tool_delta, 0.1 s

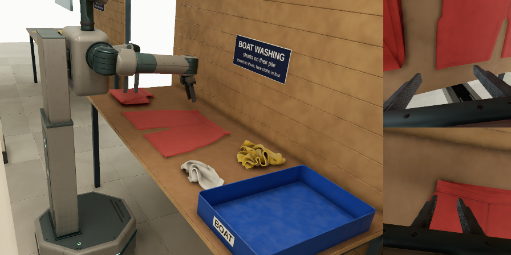R 56 703 2086, 27 95 15, 49 0 -87, 49. L -330 669 2050, 1 92 -38, 59 -31 -75, 128. Base. Camera 1611, 3 40 92, 100 -8 0

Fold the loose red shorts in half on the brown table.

R500500500 L502517513503498503500 B500500500
